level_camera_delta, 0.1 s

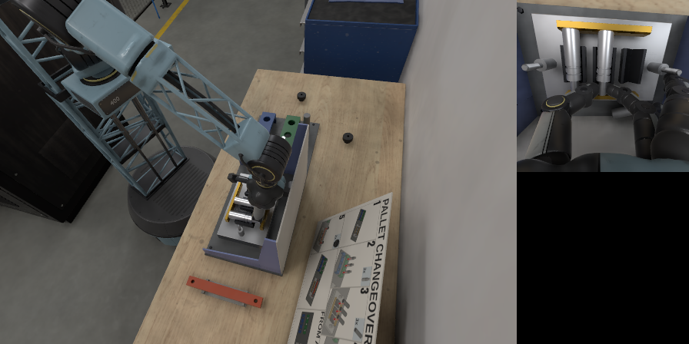R -73 786 402, -15 98 9, 30 -4 95, 8, tips 0 -17 175, 30 107 170, 0 14 177, -30 108 170. Camera 849, -9 83 55, 99 11 0

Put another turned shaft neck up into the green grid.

R501497501498500494492t500521490i500492505m500468483r500497502
